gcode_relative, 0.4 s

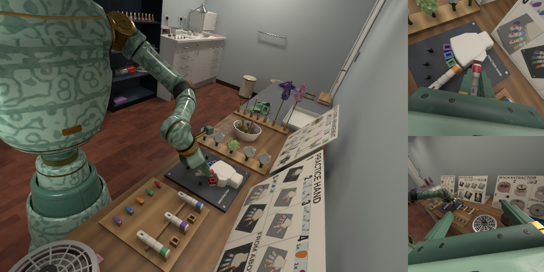R 370 -356 361, 69 70 -20, 72 -70 5, 110. L 537 251 82, 36 50 -79, 81 -58 0, 17. Base. Camera 802 -255 572, -44 73 -53, 78 60 18

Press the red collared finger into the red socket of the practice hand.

T2 G91 G1 X7.5 Y8.6 Z-18.0 A0.0 B0.0 C0.0 S0.0
